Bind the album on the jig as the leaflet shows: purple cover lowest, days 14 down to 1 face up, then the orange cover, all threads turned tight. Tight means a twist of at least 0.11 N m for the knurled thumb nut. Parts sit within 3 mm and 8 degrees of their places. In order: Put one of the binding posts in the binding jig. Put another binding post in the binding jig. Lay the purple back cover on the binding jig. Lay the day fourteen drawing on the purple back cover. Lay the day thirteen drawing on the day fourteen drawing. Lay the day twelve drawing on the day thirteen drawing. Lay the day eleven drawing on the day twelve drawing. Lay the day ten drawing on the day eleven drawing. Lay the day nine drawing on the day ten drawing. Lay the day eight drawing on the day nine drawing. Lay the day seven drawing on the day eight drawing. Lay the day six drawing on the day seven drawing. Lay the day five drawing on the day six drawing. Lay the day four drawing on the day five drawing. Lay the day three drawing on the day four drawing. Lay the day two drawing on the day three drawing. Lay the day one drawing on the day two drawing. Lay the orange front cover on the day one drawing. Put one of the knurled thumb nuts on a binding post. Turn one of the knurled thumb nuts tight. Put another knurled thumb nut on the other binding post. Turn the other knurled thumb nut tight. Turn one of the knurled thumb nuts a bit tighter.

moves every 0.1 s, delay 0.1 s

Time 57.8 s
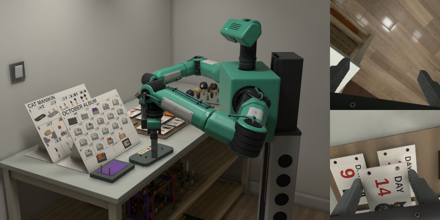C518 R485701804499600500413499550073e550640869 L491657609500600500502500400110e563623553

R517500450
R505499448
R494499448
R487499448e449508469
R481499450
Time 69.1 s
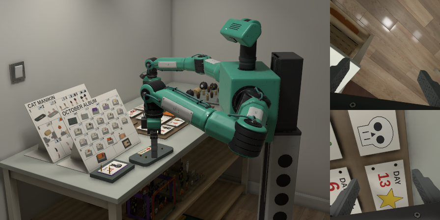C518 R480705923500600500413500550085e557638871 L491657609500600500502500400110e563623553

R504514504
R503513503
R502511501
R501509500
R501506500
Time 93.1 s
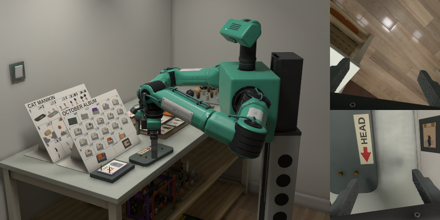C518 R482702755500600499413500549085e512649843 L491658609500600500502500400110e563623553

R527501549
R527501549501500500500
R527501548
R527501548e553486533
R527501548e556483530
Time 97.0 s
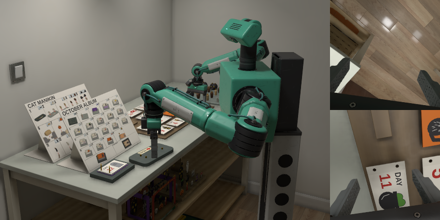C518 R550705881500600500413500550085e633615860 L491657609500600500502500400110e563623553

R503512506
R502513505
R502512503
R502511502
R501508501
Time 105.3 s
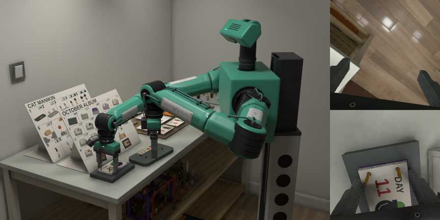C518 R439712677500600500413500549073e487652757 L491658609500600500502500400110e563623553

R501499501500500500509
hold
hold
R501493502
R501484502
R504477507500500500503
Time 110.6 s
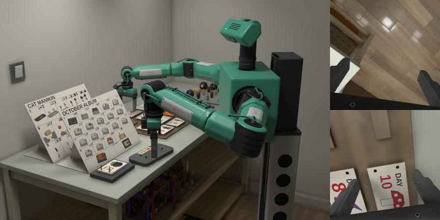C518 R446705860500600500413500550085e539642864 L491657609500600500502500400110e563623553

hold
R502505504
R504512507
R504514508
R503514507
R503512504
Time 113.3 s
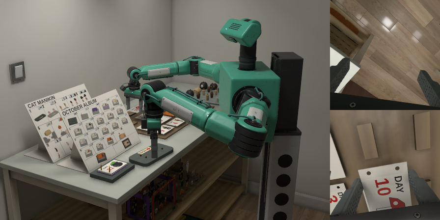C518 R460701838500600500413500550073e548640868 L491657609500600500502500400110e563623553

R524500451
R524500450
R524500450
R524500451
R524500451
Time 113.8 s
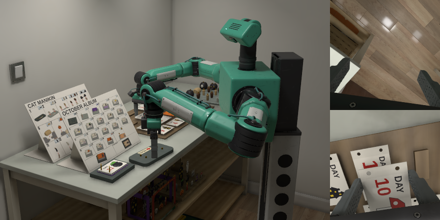C518 R472701813500600500413500550073e547641868 L491657609500600500502500400110e563623553

R523499451e481504491
R520499450e475503488
R517500448
R512500447
R506499447
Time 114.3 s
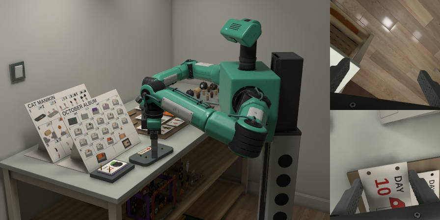C518 R484701783500600500413500550073e532645859 L491658609500600500502500400110e563623553

R501499447
R496499447
R489499448
R484499449e460504458
R480499451
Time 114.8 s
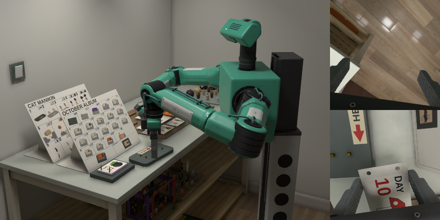C518 R482701756500600500413500550073e513650843 L491658609500600500502500400110e563623553

R478499453
R476499454
R474499454
R474499454
R474499454
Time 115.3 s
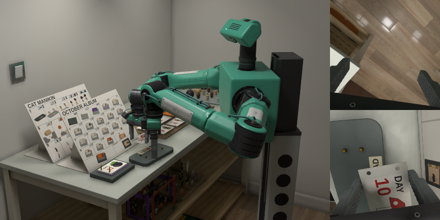C518 R468701726500600501413500550073e493651812 L491658609500600500502500400110e563623553

R474499454499499500500
R474499455
R474498455
R474498455
R474499456
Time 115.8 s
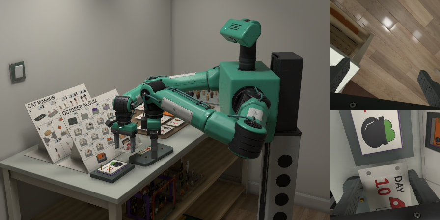C518 R454701703501600500413501549073e486650790 L491658609500600500502500400110e563623553

R475499457
R479499465
R484499474
R490499484
R495499493
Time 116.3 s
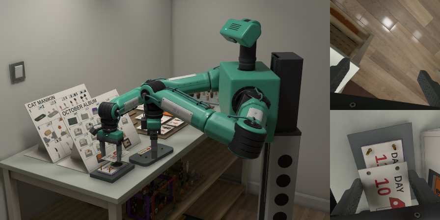C518 R442701680501600500413501549073e486647761 L491658609500600500502500400110e563623553

R498499499
hold
R501499501
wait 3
R501499502
R501499503
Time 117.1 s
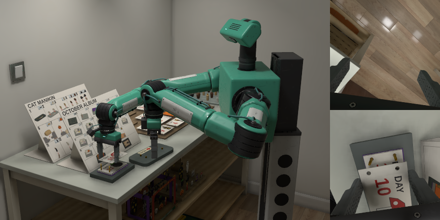C518 R440701679500600500413500549073e486647761 L491658609500600500502500400110e563623553

hold
hold
hold
R499501497
R497504493
R498505495
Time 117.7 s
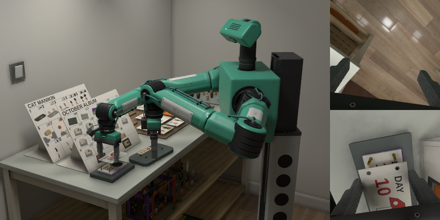C518 R440702678500600500413500549073e486647760 L491658609500600500502500400110e563623553

R500505499
R501505501500500501500
R501506501
R501510501
R501513501
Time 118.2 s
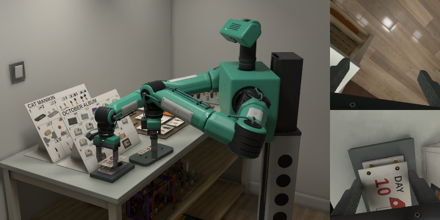C518 R439706677500600500413500549073e487649758 L491658609500600500502500400110e563623553

R501512501
R501510501
hold
hold
hold
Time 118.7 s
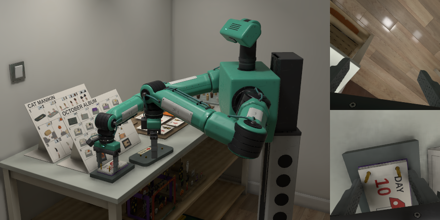C518 R439712677500600500413500549073e487651757 L491658609500600500502500400110e563623553

R501499501
hold
hold
R501499501500500500510
R501499501500500500509
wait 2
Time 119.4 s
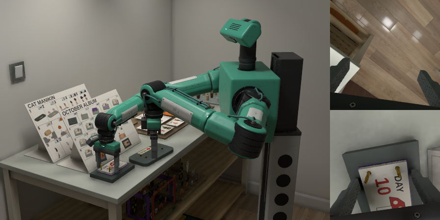C518 R439712677500600500413500549082e487651757 L491658609500600500502500400110e563623553

R501497502
R501488502
R503479503500500500503
R509476513
R515479526
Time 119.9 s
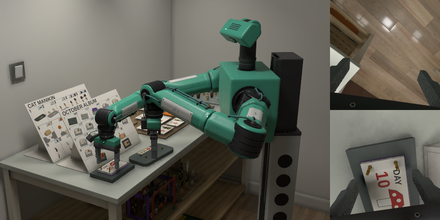C518 R441705679500600500413500549085e486648761 L491658609500600500502500400110e563623553

R519488538
R524496546
R527501550
R527501550
R527501549
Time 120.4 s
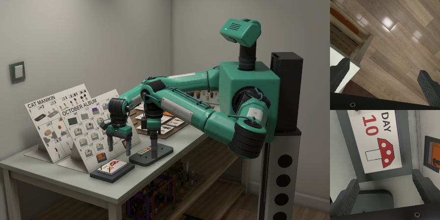C518 R453702703499600500413499549085e486649790 L491658609500600500502500400110e563623553

R527501549
R526502549
R526502550500501499500
R527501550
R527501550
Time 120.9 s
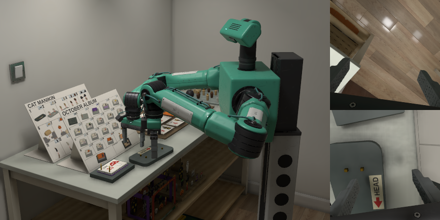C518 R466703727499600500413500550085e493651813 L491658609500600500502500400110e563623553

R527502549
R527502549
R527501550
R526501550
R525502550
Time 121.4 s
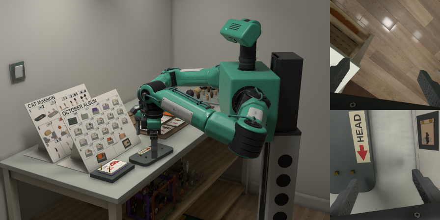C518 R480703754500600500413500550085e509650839 L491658609500600500502500400110e563623553

R524502550
R522501551
R519501551
R515501546
R511500538
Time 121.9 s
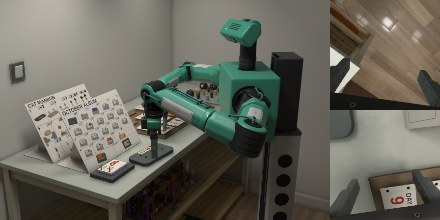C518 R491704782500600500413500550085e535646861 L491657609500600500502500400110e563623553

R507500526
R505500516
R502499507
R501499502
hold
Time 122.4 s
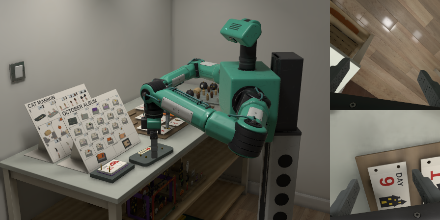C518 R494704792501600500413501550085e548643868 L491658609500600500502500400110e563623553

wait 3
R501500499
hold
hold
R500499500500500501500
hold
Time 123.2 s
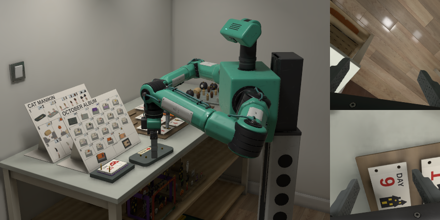C518 R494705792500600500413500550085e548643868 L491658609500600500502500400110e563623553

R501500501
R502505504
R503511508
R503514509
R502513507
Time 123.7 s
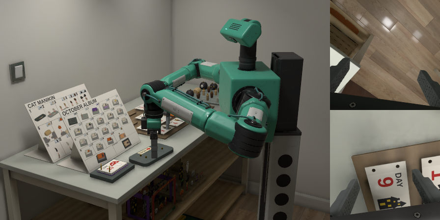C518 R495709794500600500413500550085e550644868 L491657609500600500502500400110e563623553

R501511504
R502510502
R501508501
R501505500
R501503500
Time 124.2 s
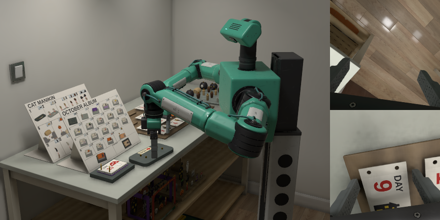C518 R495714795500600500413500550085e551645869 L491657609500600500502500400110e563623553

hold
hold
R501499500500500500485
hold
hold
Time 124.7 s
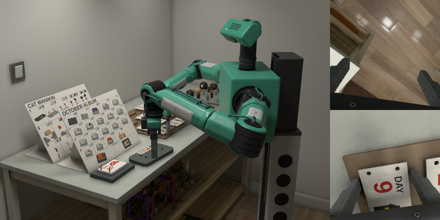C518 R495714795500600500413500550073e551645869 L491658609500600500502500400110e563623553

hold
R501497500
R501489500500500500496
R500480499
R498472492e490493497
R496470482
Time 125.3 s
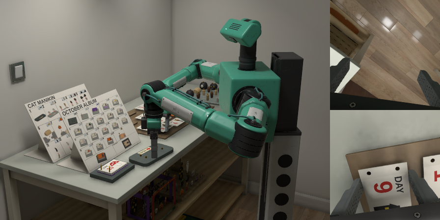C518 R494708795500600500413500550073e550643868 L491657609500600500502500400110e563623553

R491480467
R487492456
R484498451
R483499450
R482499451e452507463
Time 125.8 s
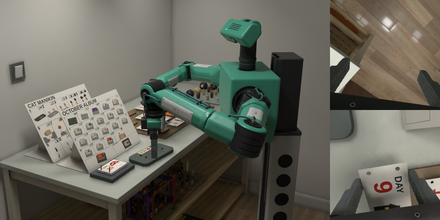C518 R487702774500600500413500550073e526648855 L491658609500600500502500400110e563623553

R480499452
R478499453
R477499454
R477499454
R477499455
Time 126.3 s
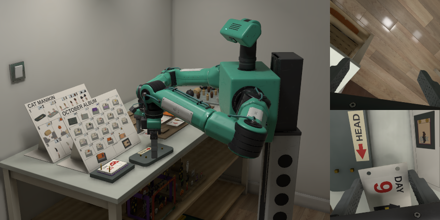C518 R475701747500600500413500550073e504651832 L491658609500600500502500400110e563623553

R477499454
R477499454
R477499454
R477498455
R477498455
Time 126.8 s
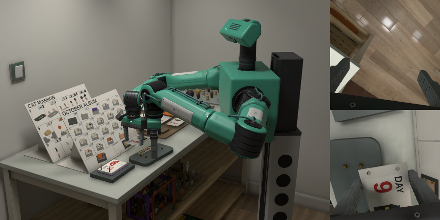C518 R462702721500600501413500550073e490651806 L491658609500600500502500400110e563623553

R477499455499499500500
R477499455
R477498454
R477498455
R478499458
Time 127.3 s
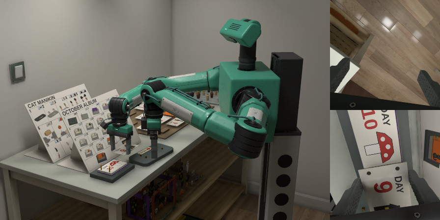C518 R449701695501600500413501549073e485649777 L491658609500600500502500400110e563623553

R482499466
R486499475
R491499485
R496499492
R498499498
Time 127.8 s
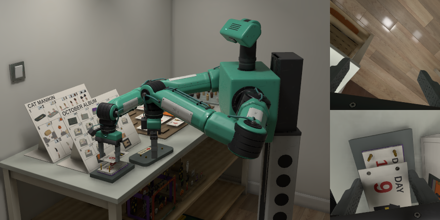C518 R441702679501600500413500549073e486647761 L491658609500600500502500400110e563623553

hold
hold
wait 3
R501498502
hold
hold
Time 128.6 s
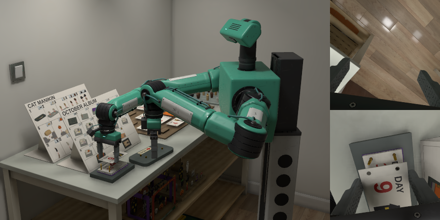C518 R440701679500600500413500549073e486647761 L491658609500600500502500400110e563623553

R502499501
hold
R501500500
R499502497
R497504494
R498504496
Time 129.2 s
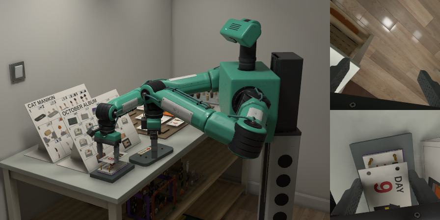C518 R440702678501600500413500549073e486647758 L491658609500600500502500400110e563623553

R500504499
R501505501
R501506501
R501509501
R501512501
